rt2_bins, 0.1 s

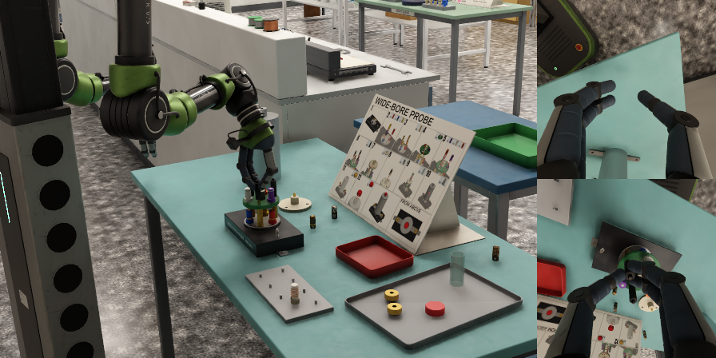R 340 -180 911, -1 1 -100, -21 98 1, 2, tips 0 -9 145, 12 10 146, -12 10 146. L 373 391 855, 0 0 -100, 64 77 0, 30, tips 0 24 145, 12 -23 146, -12 -22 146. Base. Camera -608 -1484 1511, 56 75 -34, 79 -61 -5

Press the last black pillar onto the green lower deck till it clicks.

0 128 128 126 128 128 128 254 128 128 128 128 128 128 128 128 128 128 128 128 128 128 128 195 128 128 128 128 128 128 128 128 128 128 128 128
